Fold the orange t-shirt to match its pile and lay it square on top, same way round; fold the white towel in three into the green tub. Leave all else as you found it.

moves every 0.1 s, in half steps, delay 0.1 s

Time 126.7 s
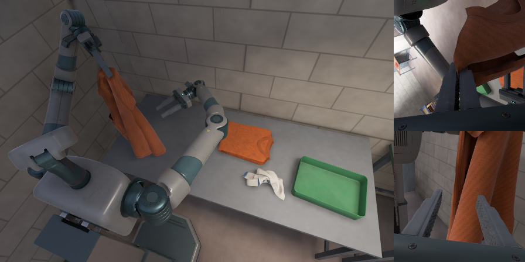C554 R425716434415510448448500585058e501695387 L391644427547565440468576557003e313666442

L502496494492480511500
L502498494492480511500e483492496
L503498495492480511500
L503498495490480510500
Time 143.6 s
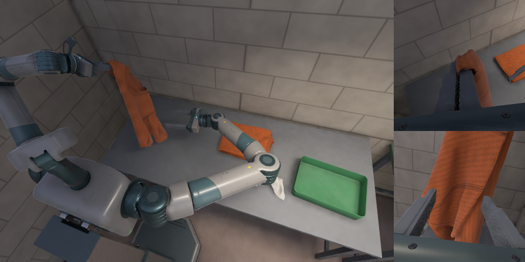C554 R438717422403510520520500598077e544695334 L394644442554560558573500432003e278626414

R490500498500488500497 L505498493500534497500
R490498498501488498500 L505496493500536497500
R488498496501488498500 L504498491498536499500
R488498496500488500500 L504496491500536500500
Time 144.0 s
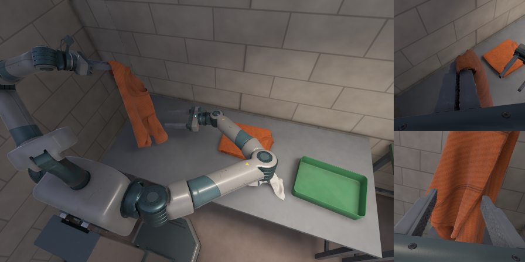C554 R436717422402511514514499599074e542695338 L395644442565560547559500419003e273633415

R488498496500488500497 L504498491500536500500
R490498498500488500500 L505496493501536498500
R490498498500486500500 L505496493501536498500
R490498498500486500500 L503496492501536498500
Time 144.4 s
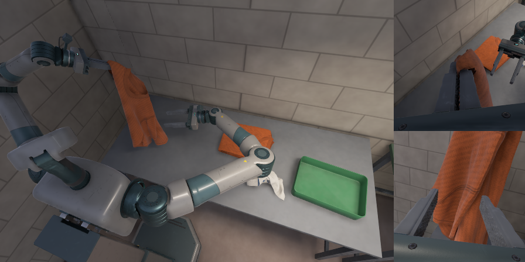C554 R435717422401511508508500600071e541695342 L396644441571560536545500411003e271639416

R490500498500486500497 L502498490500536500500e496528509
R488498496500488500500 L502498490500536500500
R491498496500488500500 L502498490500536500500
R489498495500488500500 L502496490500536500500
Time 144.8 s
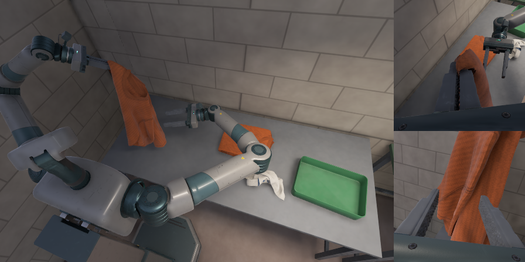C554 R433717422401511500500500600068e539695346 L396644440577560520525500403003e270643417

R490498498500488500497 L501496491498536499500
R490500498500488500500 L501498491498536499500
R490498498502488501500 L501498491498536499500
R490498498502488501500 L501498491500536500500
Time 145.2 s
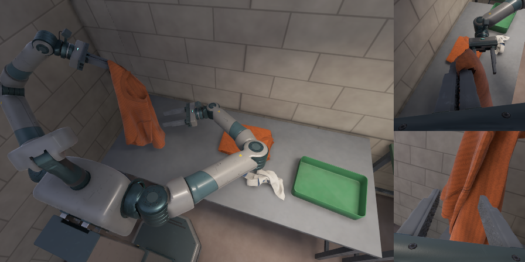C554 R432717422401511495495500600065e536696350 L396643439580560507509499400003e272647420

R491498496500488500497 L501498488500536500500
R491498496500486500500 L501496488501536498500
R491500496500488500500 L501498488500534500500e528510522
R492500497500488500500 L500498490500532500500
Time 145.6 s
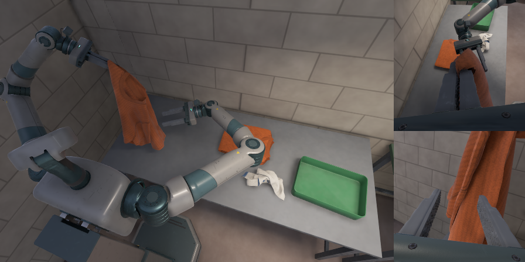C554 R430717422401510488487500599062e534696354 L396643438579560490488500401003e275650424

R492498497500490500500 L500498493500530500500
R493498495500492500500 L500498493500524500500
R495498497500494500500 L500498493500518500500
hold
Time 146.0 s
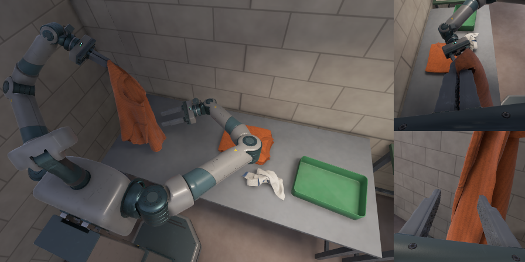C554 R429717422402510483483500599062e532696357 L397644438577560480476499403003e278651426

hold
hold
hold
hold
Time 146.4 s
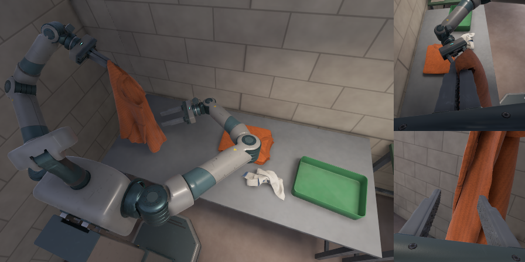C554 R429717422402510483483500598062e532696357 L396644438577560479475499403003e279651426

hold
hold
hold
hold
hold
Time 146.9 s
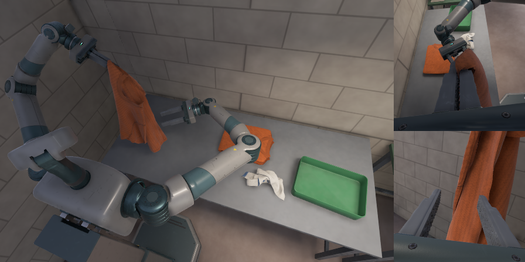C554 R429717422402510483483500598062e532696357 L396644438577560479475499403003e279651426

hold
hold
hold
hold
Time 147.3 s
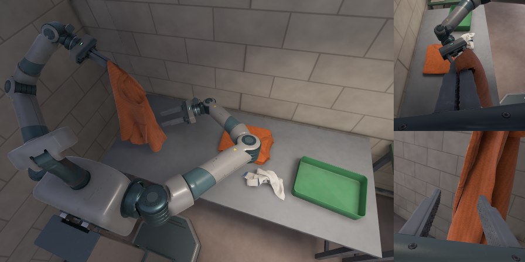C554 R429717422402510483483500598062e532696357 L396644438577560479475499403003e279651426

hold
hold
hold
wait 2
R502498497
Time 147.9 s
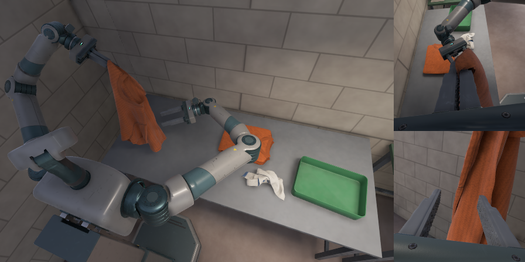C554 R429717422402510483483500598062e532696357 L396644438577560479475499403003e279651426

hold
hold
hold
hold
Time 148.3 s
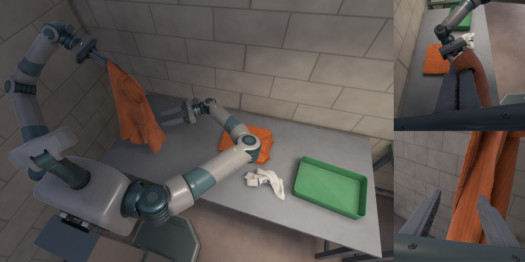C554 R429717422402510483483500598062e532696357 L396644438577560479475499403003e279651426

hold
hold
hold
hold
R492496494501500498496
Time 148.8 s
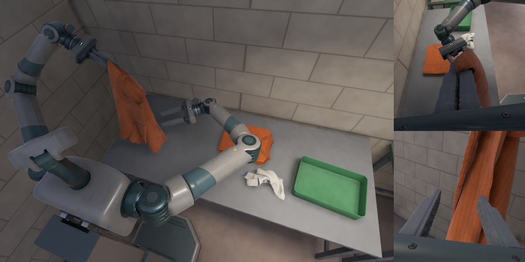C554 R429717422402510483483500598060e532696357 L396644438577560479475499403003e279651426

R484494491501502498492
R469492488500506500500 L501496496
R457492485500510500495e503500495
R444492483500512500500e502500497
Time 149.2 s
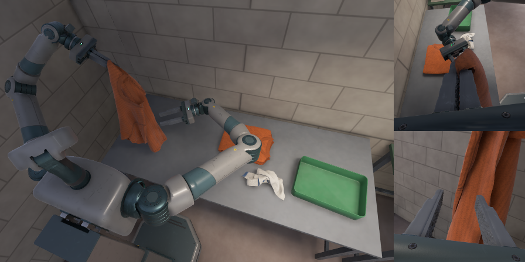C554 R426717421402511485485500599049e532696357 L397644438577560479475499403003e279651426

R432492482500514500495e501498498
R425492484502514501500e497502505 L501498496
R423494485502514501500
R422498486
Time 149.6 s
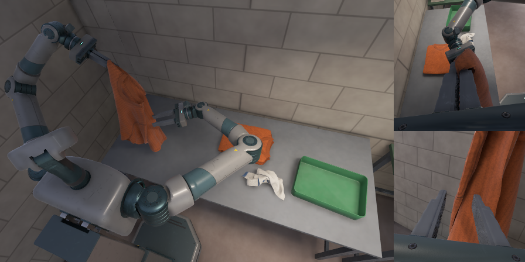C554 R414716419401511493493499600044e532696357 L397644438577560479475499403003e279651427

R420502488500506500500
R426504490
R434506493
R447504495
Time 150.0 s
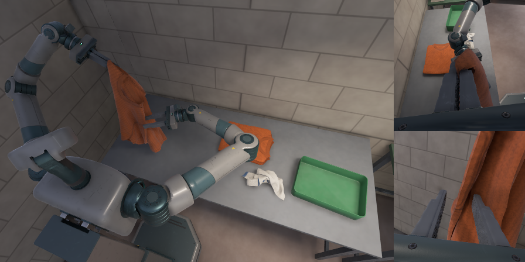C554 R404716418401511494494500600044e529697361 L397644438577560479475499403003e279651427

R461504497
hold
hold
hold
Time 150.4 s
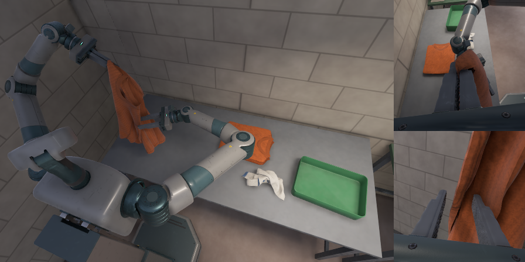C554 R399717418401511494494500600044e527698363 L396644438577560479475499403003e279651427

hold
hold
hold
hold
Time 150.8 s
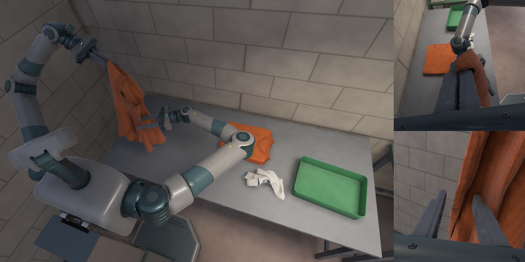C554 R399717418401511494494500600044e527698363 L397644438577560479475499403003e279651427

hold
hold
hold
hold
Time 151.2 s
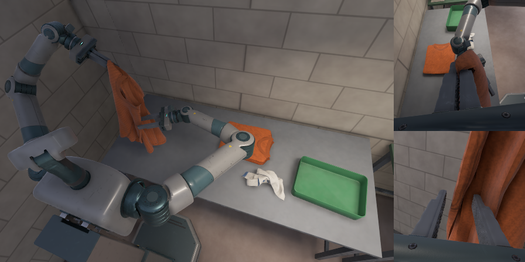C554 R399717418401511494494500600044e527698363 L397644438577560479475499403003e279651427

hold
hold
hold
hold
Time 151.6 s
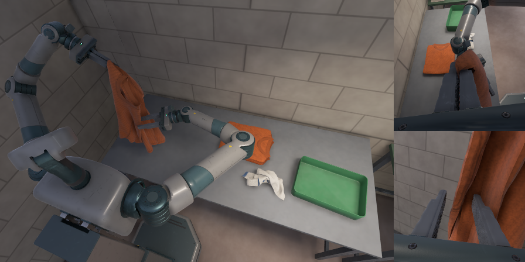C554 R399717418401511494494500600044e527698363 L397644438577560479475499403003e279651427

hold
hold
hold
hold
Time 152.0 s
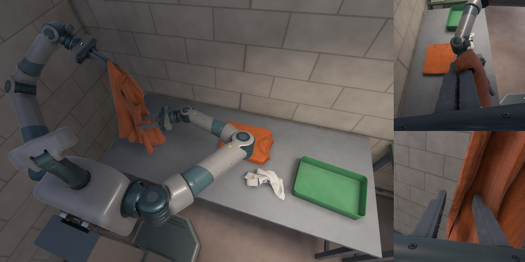C554 R399717418401511494494500600044e527698363 L397644438577560479475499403003e279651427

hold
hold
hold
hold
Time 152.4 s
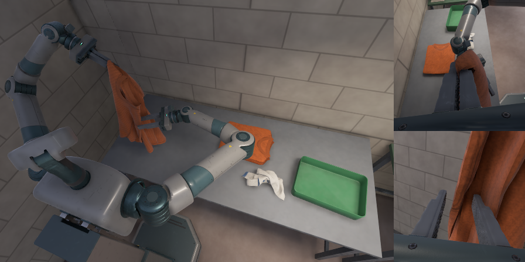C554 R399717418401511494494500600044e527698363 L397644438577560479475499403003e279651427

hold
hold
hold
R500496497500504500493
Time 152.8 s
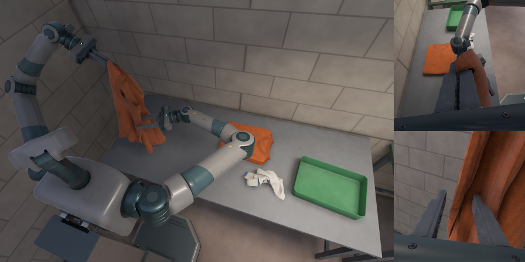C554 R399717418401511495494500600044e527698363 L397644438577560479475499403003e279651427

R498494499500510500486
R497492500500514500500
R499490502500516500492
R499488502500518500500
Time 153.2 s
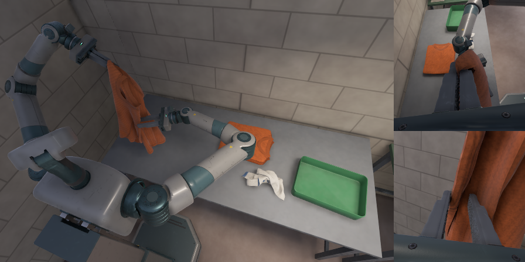C554 R398716418401511501501500600022e528698362 L397643438577560479475499403003e279651427

R499490502500518500500
R500492500
hold
hold
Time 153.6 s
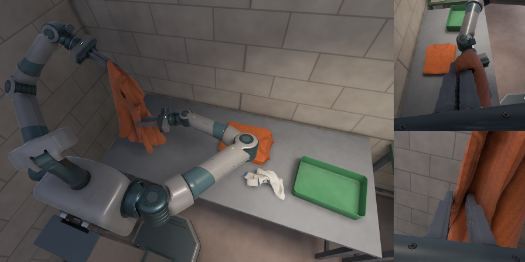C554 R398715419401511508508500600022e530697359 L397643438577560479475499403003e279651427

hold
hold
R494496498
R490496498
R484496499
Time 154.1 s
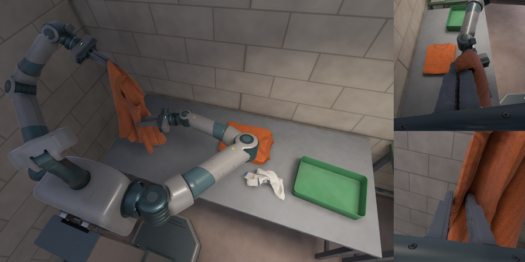C554 R398715419401511508508500600022e530697360 L397644438577560479475499403003e279651427

R484496499500502500500
R483496500
R484494499e491494513
Re493496510
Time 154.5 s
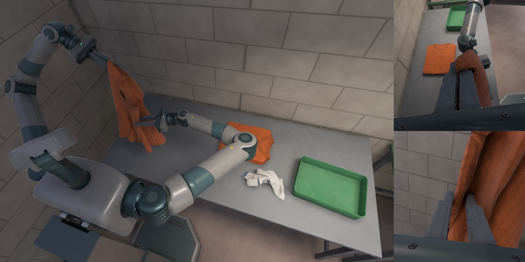C554 R395715420401511509509500600022e528697361 L397644438577560479475499403003e279651427

R492496497
hold
hold
hold
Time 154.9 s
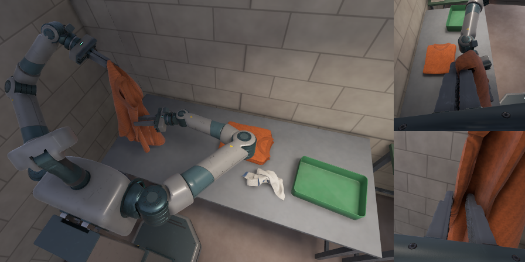C554 R394714420401511509509500600022e528697362 L396644438577560479475499403003e279651427

hold
hold
R506496495499498502503
R512494494499498502506
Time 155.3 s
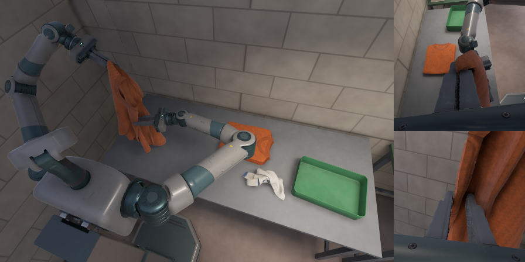C554 R394714420401511509509500600023e528697362 L397644438577560479475499403003e279651427

R519490494500496500500
R527486492500496500507
R529480493500494500500
R531476495500492500500
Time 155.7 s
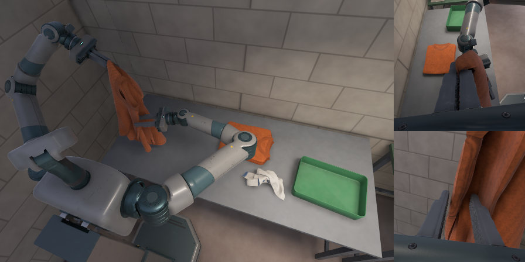C554 R397713419401510507507501600035e529696361 L397644438577560479475499403003e279651427

R523470499
R514466500
R508464503
R504462505502498501500e496476509
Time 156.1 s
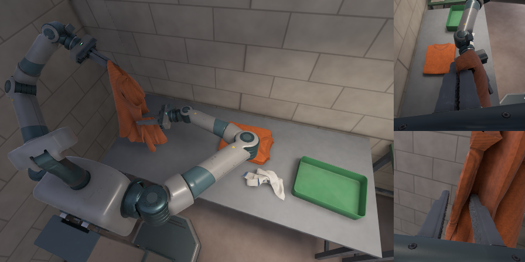C554 R400708420401510504504501600035e530693360 L397644438577560479475499403003e279651427

R501462506
R499462504
R498468503500500500500
R497474500
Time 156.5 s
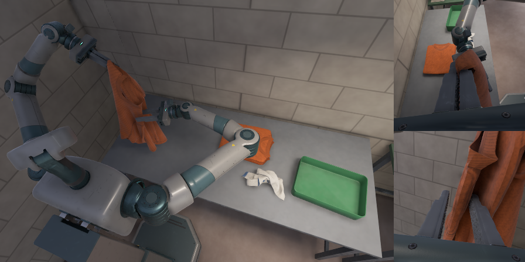C554 R400703421401510503503500600035e530689361 L397643438577560479475499403003e279650427

R498484499
hold
hold
hold
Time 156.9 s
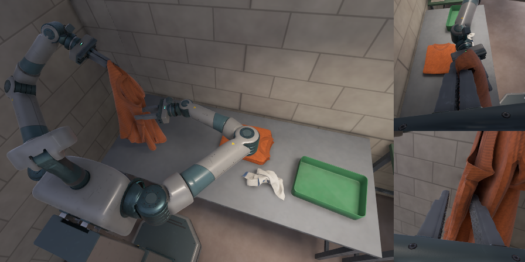C554 R400701421401510503503500600035e530688361 L397644438577560479475499403003e279650427

hold
hold
hold
hold
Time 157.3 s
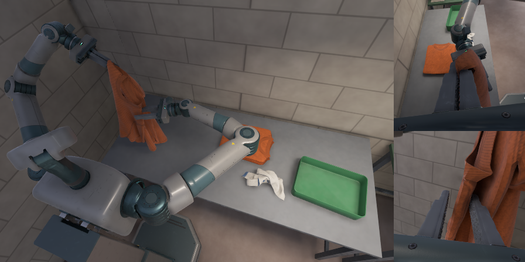C554 R400701421401510503503500600035e530688361 L397644438577560479475499403003e279650427

hold
hold
hold
hold
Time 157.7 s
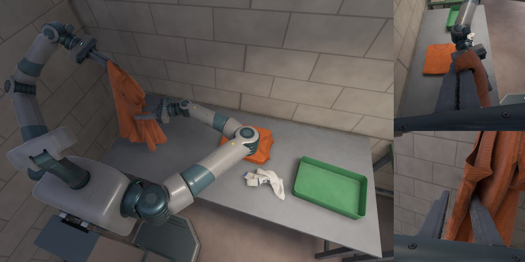C554 R400701421401510503503500600035e530688361 L397644438577560479475499403003e279650427

hold
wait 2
R497498498
R494498498500500500497
R488498499
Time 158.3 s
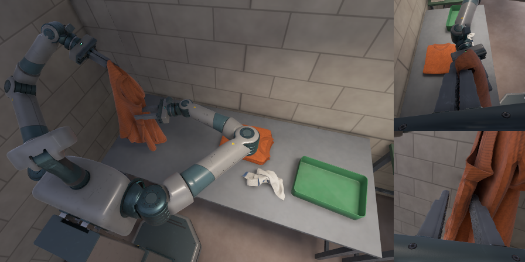C554 R400701421401510503503500600032e530688362 L397644438577560479475499403003e279650427

R484500499
R484500499
R485502497
R489506495
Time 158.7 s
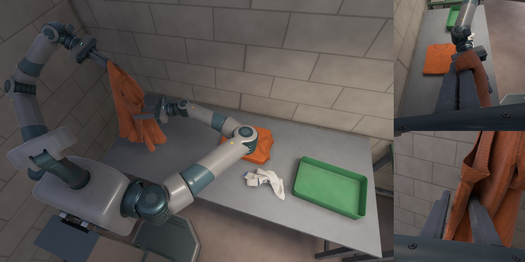C554 R397702421401510503503500600032e529688363 L396644438577560479475499403003e279650427

R492508494500500500497
R495512494
R497514493
R497518493
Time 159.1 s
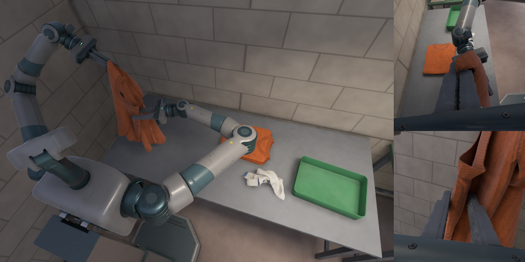C554 R396703421401510503503500600029e528689364 L397644438577560479475499403003e279650427

R497522493
R497526493
R497530493
R499532494
